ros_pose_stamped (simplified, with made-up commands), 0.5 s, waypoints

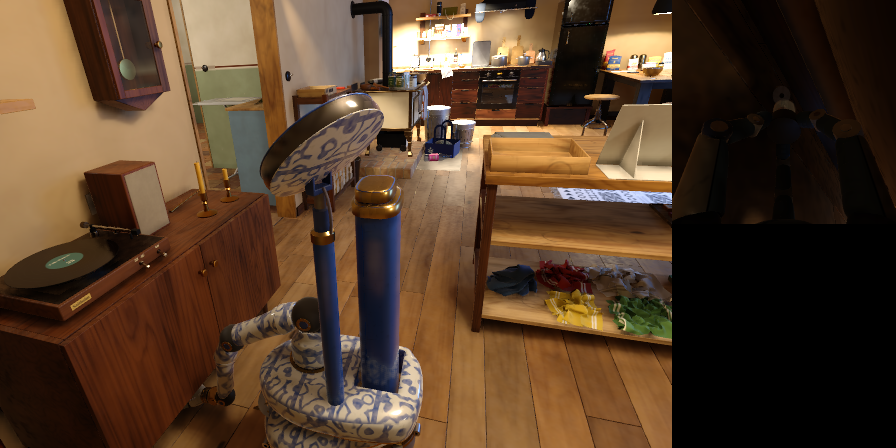R 702 -8 54, 98 -1 -19, 9 -87 48, 33, tips 0 -24 146, 20 12 145, -23 12 147. Base. Camera -333 922 1332, 27 -87 -42, -96 -27 -6
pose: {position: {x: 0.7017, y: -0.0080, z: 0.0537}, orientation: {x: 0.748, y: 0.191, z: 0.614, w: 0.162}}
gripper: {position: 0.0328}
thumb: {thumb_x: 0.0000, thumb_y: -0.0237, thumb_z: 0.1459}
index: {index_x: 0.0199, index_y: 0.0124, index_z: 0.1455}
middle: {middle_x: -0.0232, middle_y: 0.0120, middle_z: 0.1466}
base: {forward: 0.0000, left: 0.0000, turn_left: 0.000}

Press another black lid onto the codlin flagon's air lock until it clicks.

pose: {position: {x: 0.7293, y: -0.0069, z: 0.0505}, orientation: {x: 0.758, y: 0.190, z: 0.602, w: 0.166}}
gripper: {position: 0.0178}
thumb: {thumb_x: 0.0000, thumb_y: -0.0079, thumb_z: 0.1390}
index: {index_x: 0.0014, index_y: 0.0009, index_z: 0.1354}
middle: {middle_x: -0.0025, middle_y: 0.0015, middle_z: 0.1366}
base: {forward: 0.0001, left: 0.0000, turn_left: 0.000}
